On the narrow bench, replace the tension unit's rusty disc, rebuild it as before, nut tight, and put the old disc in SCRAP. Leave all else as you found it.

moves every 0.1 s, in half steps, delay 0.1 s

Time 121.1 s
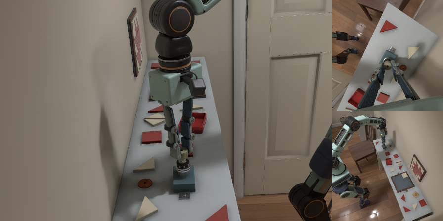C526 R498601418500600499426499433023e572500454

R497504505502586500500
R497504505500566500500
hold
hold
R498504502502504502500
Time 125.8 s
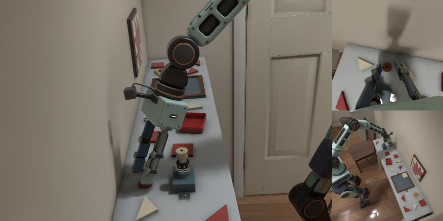C526 R475616421461590482458500591044e572502450

R500512492
R500516498
R500518500
R500514500
R500508500
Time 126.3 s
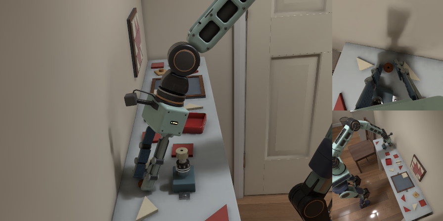C526 R475620419461590482457500590044e571504449

hold
hold
R500506500500500500490
R500506500500500500490
R500506500500500500490
R502506500500500498492
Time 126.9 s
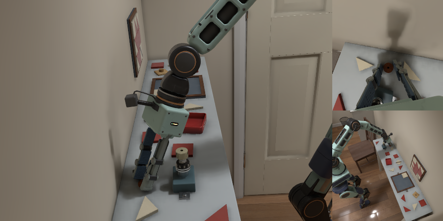C526 R475620420461590482458500591034e571504449

hold
hold
R502506500502500500495
hold
hold
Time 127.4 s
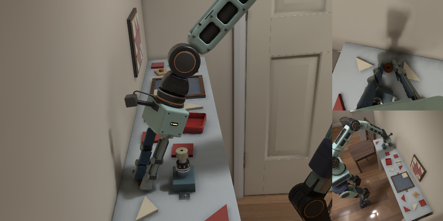C526 R475620420461590482458500591033e571505449

R502490500
R502474502
R509458516500502500500
R519454535500506498500
R534458558500510498500
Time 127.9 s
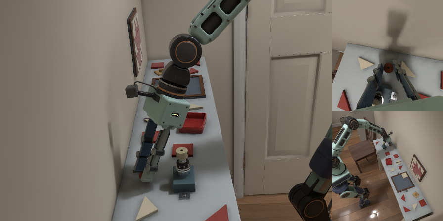C526 R477614422461590483459500591033e573501449

R544466577500512498500
R550474588500512498500
R551480590502510498500
R553484591502510498500
R553488591502512498500
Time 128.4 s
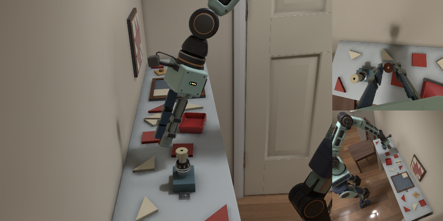C526 R489606444460591486468500595033e582486459

R553490591502512498500
R551492592502512498500
R551494592502512498500
R553498589500512498500e527474554
R550500586500512498500e525478554
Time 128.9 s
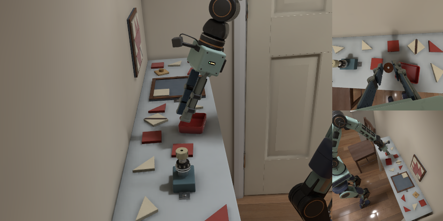C526 R504604469459591491479500598033e590476472

R545502581502510498500e524484546
R537506562502508498500e515490536
R525510544500506500500e507496525
R513506522500504500500e502498512
hold
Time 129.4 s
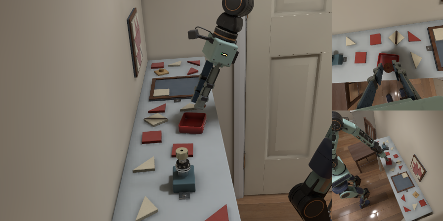C526 R514605486459591494487500599033e595472484

R500500500
hold
hold
hold
R493510495
R486522491
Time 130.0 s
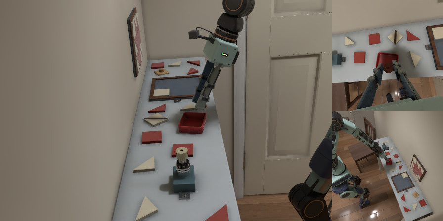C526 R514605486460591495488500599033e595472485

R484532489500498500500
R488538490
R495540495
R498538498
R500532500
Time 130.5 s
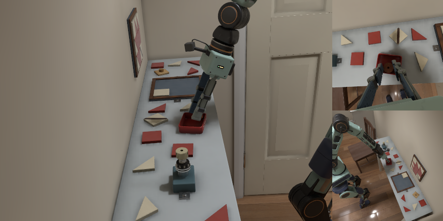C526 R511614484460591495487500599033e588477487

R500524500
R502512500
R500502500500498500510
R500500500500498500506
R500500500500500500500
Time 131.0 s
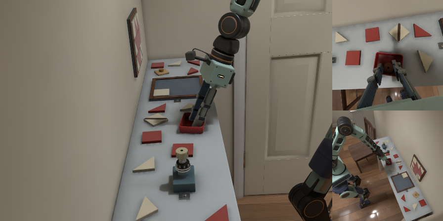C526 R511619484460591494486500599034e584480490

hold
hold
hold
R500488500
R500476500
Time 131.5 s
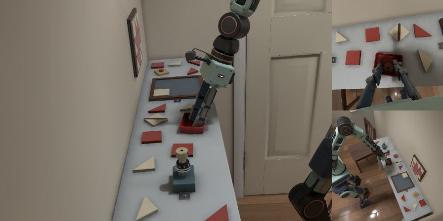C526 R511619484460591494486500599039e584480490

R500466500
R502460502
R515446501
R531434500502500498531
R551428500
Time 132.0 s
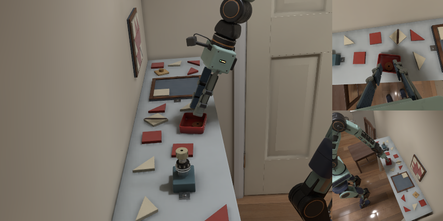C526 R513607484460591494486500599039e592474485

R567428499
R576434501499500496500
R573444500
R561458500
R545472501502500498500
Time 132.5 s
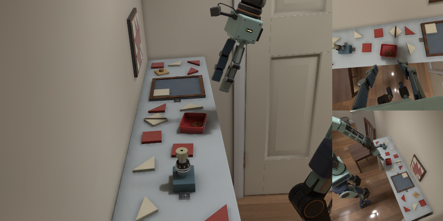C526 R531589484461592494486501599070e617463480

R522488500
R506498499
hold
hold
hold
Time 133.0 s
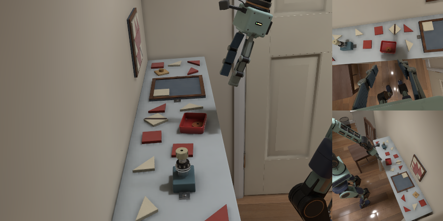C526 R535587484462592495486500599070e625461481

hold
hold
hold
hold
hold
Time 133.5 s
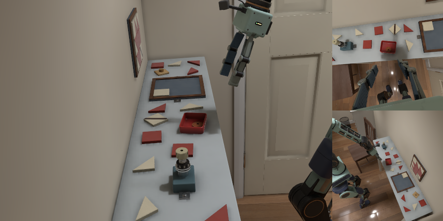C526 R535587484462592495486500599070e625461481

hold
hold
hold
hold
hold
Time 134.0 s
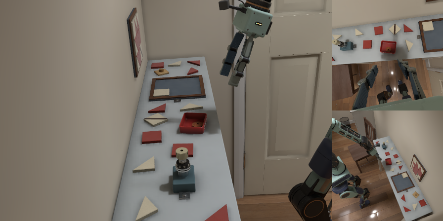C526 R535587484462592495486500599070e625461481

done
